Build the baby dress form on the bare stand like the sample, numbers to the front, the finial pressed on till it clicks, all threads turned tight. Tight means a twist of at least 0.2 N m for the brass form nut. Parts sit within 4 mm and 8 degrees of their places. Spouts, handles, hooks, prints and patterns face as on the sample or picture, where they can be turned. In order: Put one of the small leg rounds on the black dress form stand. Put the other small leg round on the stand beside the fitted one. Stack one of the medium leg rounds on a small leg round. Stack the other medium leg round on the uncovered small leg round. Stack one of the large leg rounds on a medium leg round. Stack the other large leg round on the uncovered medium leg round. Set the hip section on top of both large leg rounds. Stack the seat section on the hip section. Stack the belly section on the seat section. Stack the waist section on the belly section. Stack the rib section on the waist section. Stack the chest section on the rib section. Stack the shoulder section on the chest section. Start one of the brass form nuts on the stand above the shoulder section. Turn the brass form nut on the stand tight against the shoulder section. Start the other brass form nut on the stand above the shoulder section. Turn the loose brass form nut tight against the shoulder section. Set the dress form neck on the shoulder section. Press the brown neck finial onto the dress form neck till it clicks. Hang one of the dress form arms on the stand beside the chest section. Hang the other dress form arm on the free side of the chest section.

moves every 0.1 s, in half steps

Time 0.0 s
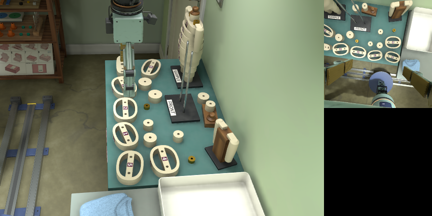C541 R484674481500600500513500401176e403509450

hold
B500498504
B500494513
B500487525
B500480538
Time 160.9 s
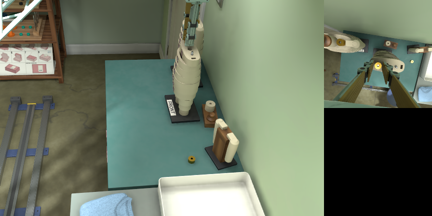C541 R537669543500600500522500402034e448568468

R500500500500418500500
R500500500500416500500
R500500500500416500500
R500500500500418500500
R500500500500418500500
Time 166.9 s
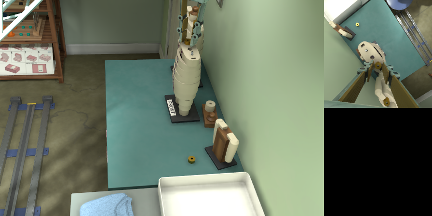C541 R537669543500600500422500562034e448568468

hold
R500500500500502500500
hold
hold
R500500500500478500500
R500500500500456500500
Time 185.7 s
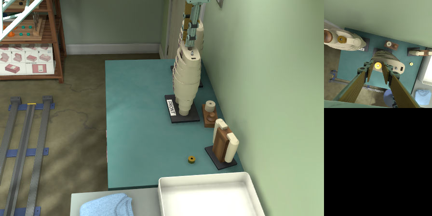C541 R537670543500600500529500404034e448568468

R500500500500418500500
R500500500500418500500
R500500500500418500500
R500500500500416500500
R500500500500418500500
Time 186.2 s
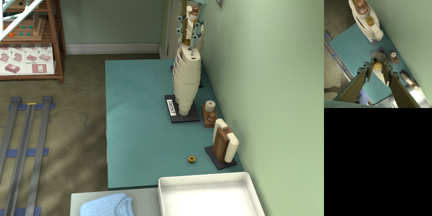C541 R537670543500600500587500451034e448568468

R500500500500418500500
R500500500500418500500
R500500500500416500500
R500500500500416500500
R500500500500416500500
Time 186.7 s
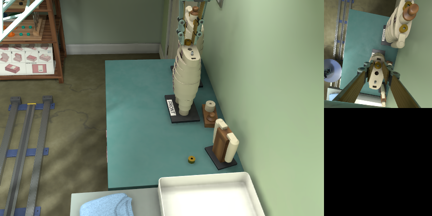C541 R537670543500600500597500525034e448568468

R500500500500418500500
R500500500502418499500
R500502500502418499500
R500500500500418500500
R500500500500418500500
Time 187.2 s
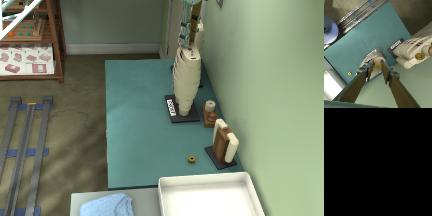C541 R537670543500600500553500585034e448568468

R500500500500416500500
R500498500500422500479
R501500502500436500500
R500502500500456500500
hold
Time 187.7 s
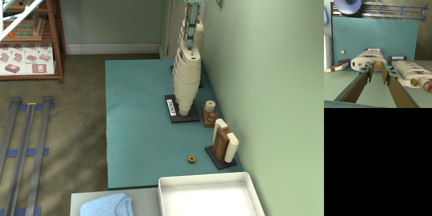C541 R537670543500600500493500600026e448568468

R500500500500504500500
R500500500500528500500
R500500500500548500500
R500500500500568500500
R500500500500580500500
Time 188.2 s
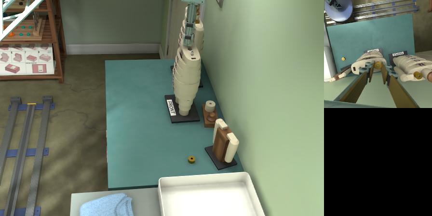C541 R537670543500600500523500597026e448568468

R500500500500582500500
R500500500500582500500
R500500500500584500500
R500500500500584500500
R500500500500582500500
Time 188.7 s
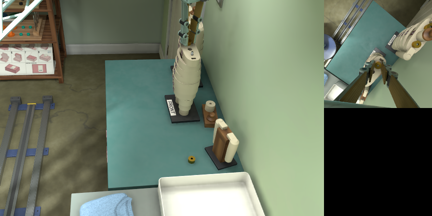C541 R537670543500600500584500554026e448568468

R500500500500582500500
R500500500500584500500
R500500500500584500500
R500500500500584500500
R500500500500582500500
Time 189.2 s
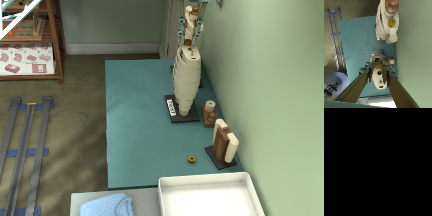C541 R537670543500600500598500480026e448567467

R500500500500584500500
R500500500500584500500
R500500500500584500500
R500500500500582500500
R500500500500582500500
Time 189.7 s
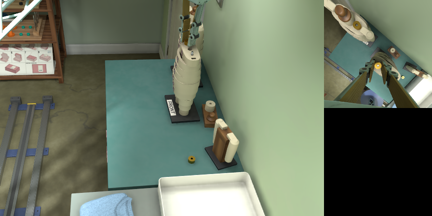C541 R537670543500600500557500418026e447567468

R500500500500584500500
R500500500500584500500
R500500500500584500500
R500500500500584500500
R500500500500582500500
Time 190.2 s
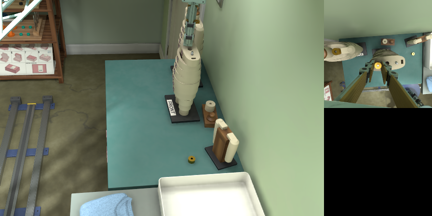C541 R537670543500600500484500401026e447568468

R500500500500582500500
R500500500500584500500
R500500500500580500500
R500500500500568500500
R500500500500550500500
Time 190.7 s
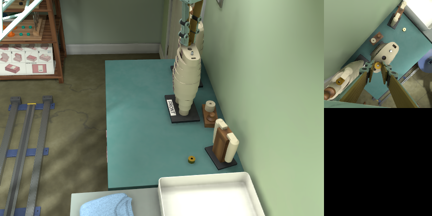C541 R537670543500600500423500436026e448568468

R500500500500528500500
hold
hold
R500500500500502500500
R500500500500516500500
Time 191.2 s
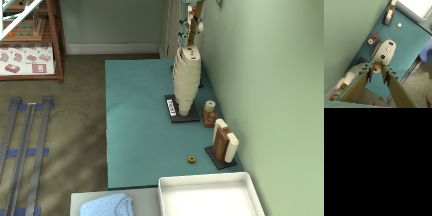C541 R537670543500600500416500446026e448568468

R500500500500534500500
R500500500500556500500
R500500500502568499500
R500500500502562499500
R500500500500546500500
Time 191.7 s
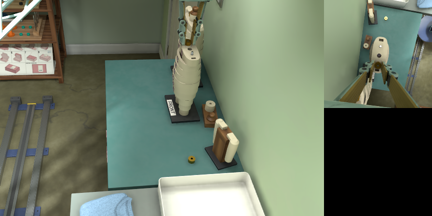C541 R537670543501600500401501489026e447567468

R500500500500526503500
hold
hold
R500500500502518499500
R500500500499536498500
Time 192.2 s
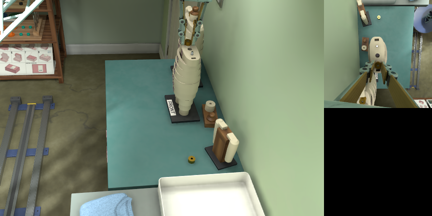C541 R537670543500600500400500505024e448568468

R500500500500544500500
R500500500500544500500
R500500500500530500500
R500500500
hold
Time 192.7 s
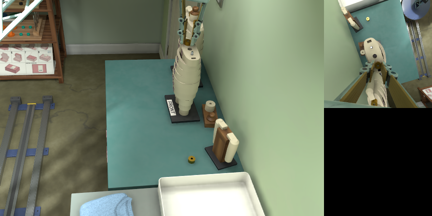C541 R537670543500600500405500532024e448568468

hold
R500500500502522499500
R500500500500542500500
R500500500500552500500
R500500500500548500500
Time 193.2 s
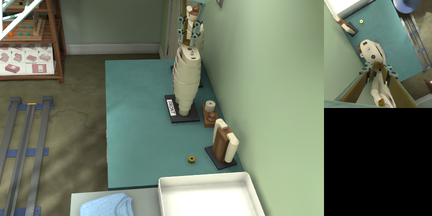C541 R537670543500600500415500553026e448568468

R500500500500532500500
hold
hold
hold
R500500500502500499510
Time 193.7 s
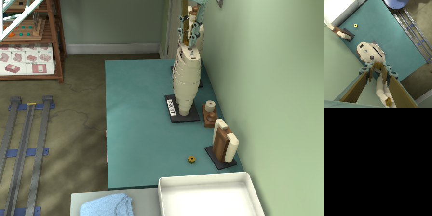C541 R537670543500600500423500564026e448568468

hold
hold
hold
hold
hold
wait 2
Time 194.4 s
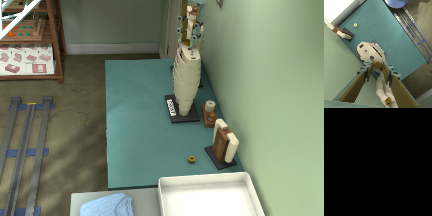C541 R537670543500600500423500564036e447567468

R500486500
R501472494
R502458476500498500500
R504456455500492500500
R506460436500480500500
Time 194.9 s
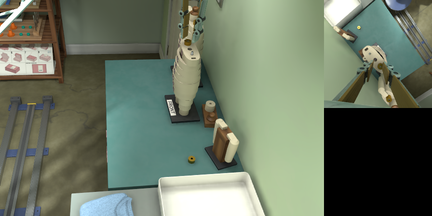C541 R538662537501600500420500561036e446563464

R507472431498468501500
R506484436498462501500
R506494444498460501500
R504502448498460501500
R505508449498460501500
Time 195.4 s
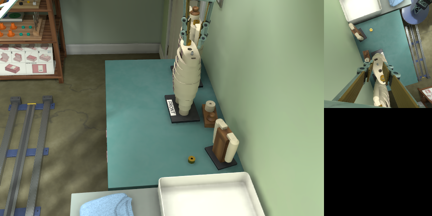C541 R539659521500600501404500529036e445553453

R504514450498462501500
R504516450498462501500
R503522453498460501500
R506524454499460498500
R506526456499462498500
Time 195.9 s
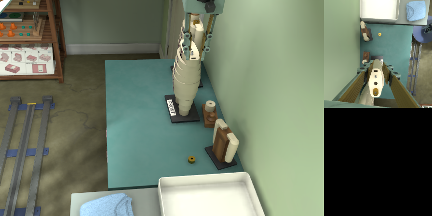C541 R540665508500600501400501493036e445548447

R504528458500462500500
R504532460498460501500
R504532460498460501500
R503534463499462498500
R503536463499462498500
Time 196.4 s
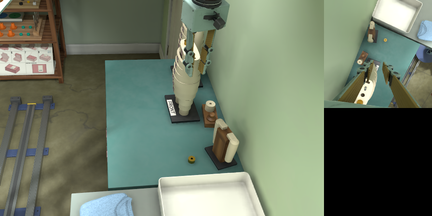C541 R541674498500600500409500458036e446547442

R503536463500460500500
R504540465498460501500
R503540466500462500500
R502540469499462498500
R504540468499462498500
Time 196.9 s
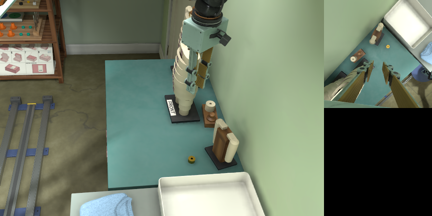C541 R542684489500600500430500428036e449547438

R503542470500460500500
R502544472500460500500
R502544472500462500500
R503544473497462500500
R505544472499462498500
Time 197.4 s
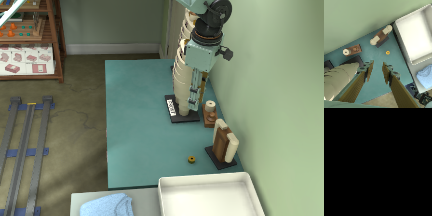C541 R543696482500600500460500408036e452550436

R501544474500460500500
R503544473500460500500
R502544476500462500500
R502546476499462498500
R502546476499460498500
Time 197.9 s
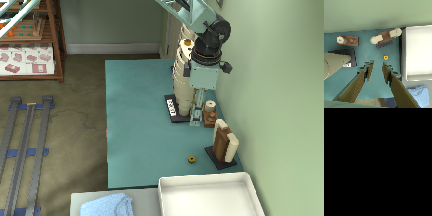C541 R543708475500600500496500400036e457553434

R502546476500460500500
R502546476500462500500
R502546476500462500500
R501552477499464498500
R502556476499468498500
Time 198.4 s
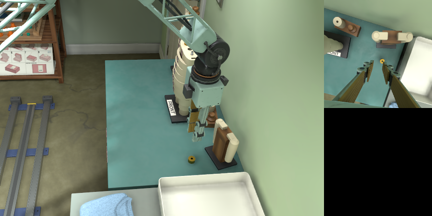C541 R544721469500600500530500405036e462558433

R501558474500478500500
R502556476500486500500
R502548479
R501534484
R500522490
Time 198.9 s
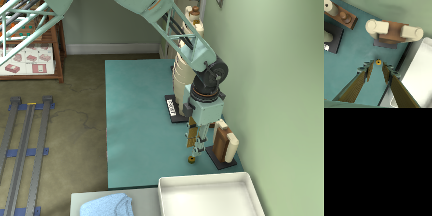C541 R544733463499600500539500408036e467565431

R499514496
hold
R500500500
hold
hold
R500522500
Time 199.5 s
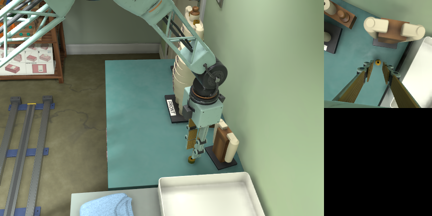C541 R544734463500600500539500408036e468565432

R500542500
R500550500
R500540500
R500528500
R500520500
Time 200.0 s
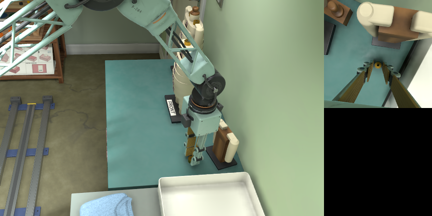C541 R544744463499600500539500408036e472572433

R500508500
R500504500
hold
R500500500502500499475
hold
